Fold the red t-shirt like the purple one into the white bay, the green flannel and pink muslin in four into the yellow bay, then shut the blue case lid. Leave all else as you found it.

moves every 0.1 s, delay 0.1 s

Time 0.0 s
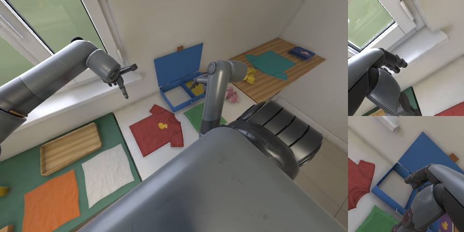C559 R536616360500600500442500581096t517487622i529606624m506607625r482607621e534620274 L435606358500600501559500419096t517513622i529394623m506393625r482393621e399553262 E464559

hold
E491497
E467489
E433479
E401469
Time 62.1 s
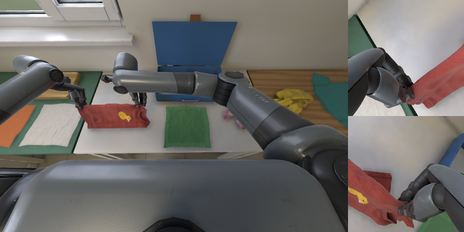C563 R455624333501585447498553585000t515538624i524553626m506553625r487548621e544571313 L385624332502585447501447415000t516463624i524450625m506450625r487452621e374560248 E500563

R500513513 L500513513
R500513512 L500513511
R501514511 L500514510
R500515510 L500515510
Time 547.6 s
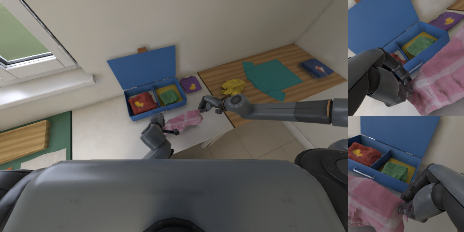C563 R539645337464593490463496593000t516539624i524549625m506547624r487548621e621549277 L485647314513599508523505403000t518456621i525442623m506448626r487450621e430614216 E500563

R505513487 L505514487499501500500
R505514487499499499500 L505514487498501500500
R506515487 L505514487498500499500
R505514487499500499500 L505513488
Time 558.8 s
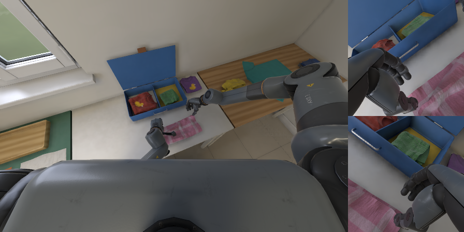C563 R530674351490595471447519582036t517521624i526573624m506573625r485573621e594559306 L480674321509599508526505404035t517479624i526427624m506427625r485427621e430615221 E500563

R501486499503498502500 L500486502500504500500
R500490500502499502500 L500490501500503500500
R500495500 L500495500
hold
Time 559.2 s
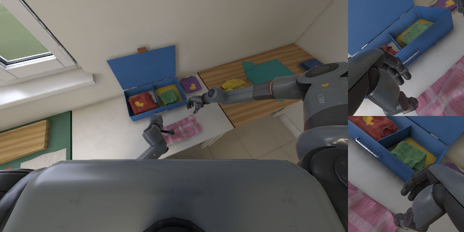C563 R530668351488596476444513582036t517521624i526573624m506573625r485573621e598557304 L480668322510599507520505402035t517479624i526427624m506427625r485427621e427615222 E500563

hold
L500500500
R500500499500499500500t500498500i500502500m500502500r500502500 L500500500500501500500t500502500i500498500m500498500r500498500
R500500496501496500500 L502500502501504500500
R501500492502493500500 L503500503501507501500e490499508
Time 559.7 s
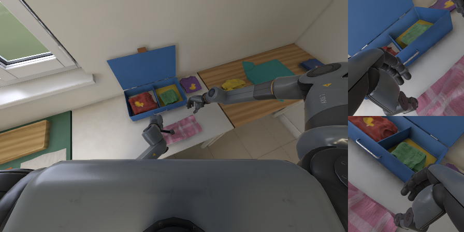C563 R530668351487596475443513581037t517520624i526573624m506574625r485574621e599556304 L480668322510599507519505402036t517480624i526427624m506427625r485427621e427615222 E500563

R501500487503489501500 L505500504500511501500
R501501484504485501500 L507500506500514501500
R500501483505484501500 L508500507501516501500
R499500483505484501500 L507500507501516501500
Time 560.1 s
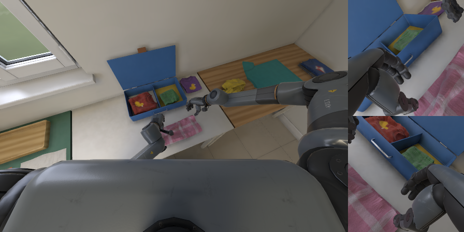C563 R531668346491597478430509571040t517519624i526575624m506575625r485575621e603560299 L483668324509599506503506400039t516481624i526426624m506425625r485425621e422615227 E500563

R498500482505484501500 L508500506500516501500
R497500483505484501500 L509501506500516501500
R496500484504484501500 L508501506501516501500
R496501483504484501500 L508501505501516501500
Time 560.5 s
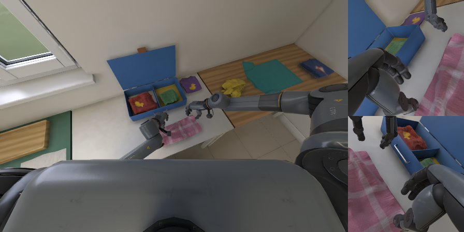C563 R530668339494599485415503553040t517519624i526575624m506575625r485575621e607564294 L486668327508600505478507403039t516481624i526426624m506425625r485425621e416613235 E500563

R496501483505484501500 L510501505501516501500
R495501484505484501500 L510501505501516501500
R494500484504484501500 L510501505500516501500
R493501484504484501500 L511502505500516501500
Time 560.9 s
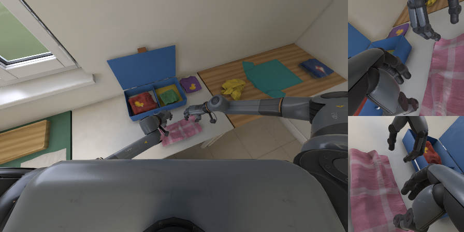C563 R528668332496599491405498530040t517519624i526575624m506575625r485575621e609567291 L490669329507600505455508411039t516481624i526426624m506425625r485425621e410611245 E500563

R493503485505484501500 L510503505500516501500
R492506484504484501500 L510505504501515501500
R491507484504484501500 L512506504501515501500
R490509484505484501500 L512508504500516501500
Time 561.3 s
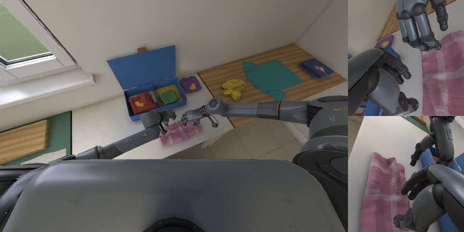C563 R525669325496600497400496506040t517519624i526575624m506575625r485575621e608570289 L495670331506600504435507425039t516481624i526426624m506425625r485425621e407607256 E500563

R489510484505484501500 L512509504500516501500
R488511485505484501500 L512510504501516501500
R486513484505484501500 L513511504501516501500
R486513484504485501500 L512511503500515501500
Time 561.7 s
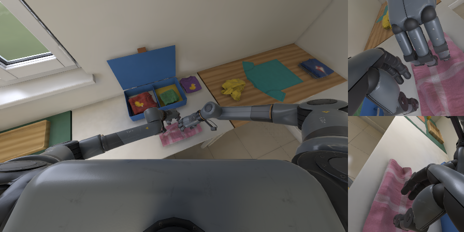C563 R520674318494600504402495480040t517519624i526575624m506575625r485575621e606574290 L500675333505600503418506443039t516481624i526426624m506425625r485425621e407603269 E500563

R489511488503488501500 L510509502500512501500
R492508492503491501500 L507506502500509501500
R495503495502495500500 L504503501500505500500
hold
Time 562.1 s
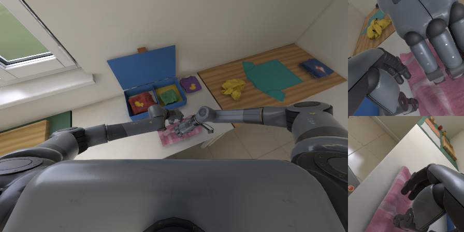C563 R515679313491599508408495462040t517519624i526575624m506575625r485575621e602579291 L505679334504600503408504460039t516481624i526426624m506425625r485425621e410599279 E500563

L500500499500500500500
hold
R500500500
R500502500 L500502500
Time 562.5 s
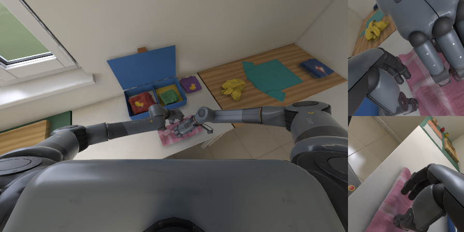C563 R515679313492599508408495461040t517519624i526575624m506575625r485575621e601579292 L505679334504600503408505461039t516481624i526426624m506425625r485425621e410599280 E500563

R500505500 L500504500
R500507500 L500507499
R500508499 L500509499
R500509499 L500510500
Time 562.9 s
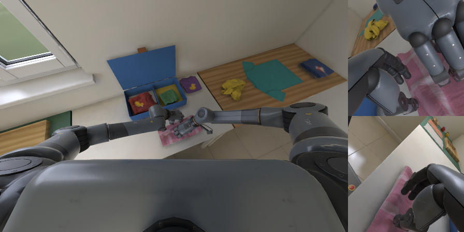C563 R515681313492599508408495461040t517519624i526575624m506575625r485575621e600580291 L505681334504600503408505461039t516481624i526426624m506425625r485425621e411600280 E500563

R500510500 L500509500
R499510500 L499509500
R499510500 L499510500
R499509499 L500510500
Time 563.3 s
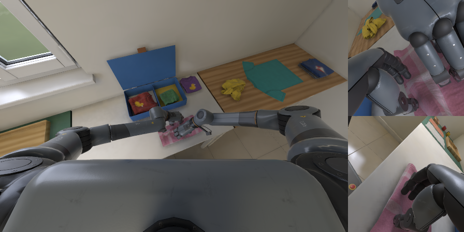C563 R514686312492599508408495461040t517519624i526575624m506575625r485575621e599583290 L505686334504600503408504461039t516481624i526426624m506425625r485425621e413601280 E500563

R500509499 L500509500
R500507500 L499507500
R500505500 L500505500
R500503500
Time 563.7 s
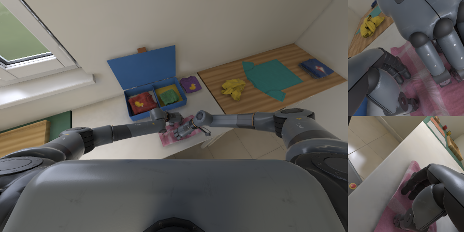C563 R514689313491599508408495461040t517519623i526575624m506575625r485575621e597586290 L505689334504600503408505461039t516481624i526426624m506425625r485425621e414602280 E500563

hold
Lt501500500
hold
Rt500503500i500498500m500497500r500497500 Lt501496500i500502500m500503500r500503500
R501502500t500505500i500496500m500495500r500495500 L500503500t501494500i500504500m500505500r500505500
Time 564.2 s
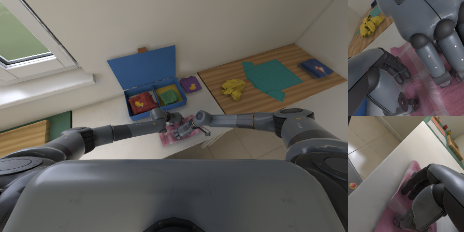C563 R514689313492599508408496461040t517519623i526575624m506575625r485575621e597586290 L505689335503600503408504461040t516482624i526426624m506425625r485425621e415602280 E500563

R502502501m500495500 L501503501m500505500
R502502501i500496500m500495500r500495500 L502503501i500504500m500505500r500505500
R503502501t500504500i500496500m500495500r500495500 L502503501t500495500i500504500m500505500r500505500
Rt500504500i500496500m500495500r500495500 L502503501t500495500i500504500m500505500r500505500
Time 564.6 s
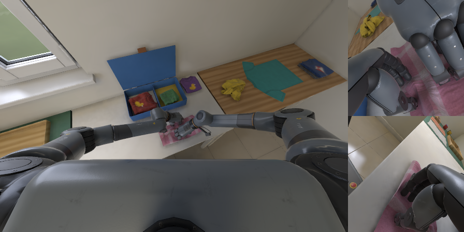C563 R515689313492599509408496461032t517522623i526571624m506570625r485570621e597586290 L506689335503600503408504461032t516479624i526430624m506430625r485430621e415602281 E500563

R502502501t500504500i500496500m500495500r500495500 L502503501t500495500i500504500m500505500r500505500
R503502501t500504500i500496500m500495500r500495500 L502503501t501494500i500504500m500505500r500505500
R503502501t500504500i500496500m500495500r500495500 L502503501t501494500i500504500m500505500r500505500
R503502501t500504500i500496500m500495500r500495500 L502504501t501493500i500504500m500505500r500505500
